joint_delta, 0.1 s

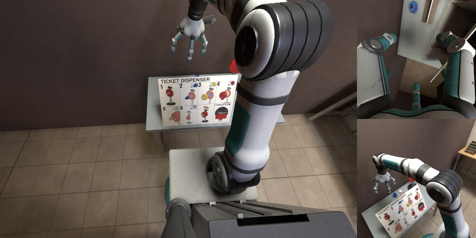R joints -7 18 85 7 69 -139, 635 103 354, 12 12 -98, -81 59 -3, 134, tips 0 -75 146, 71 -23 147, 44 60 147, -44 61 147, -71 -23 147. Torso joints 662. Base. Camera 7 184 789, 47 -3 -88, -6 -100 0

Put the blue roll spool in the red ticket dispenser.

R500500495500506501499t500500500i500500500m500500500r500500500l500500500 T475
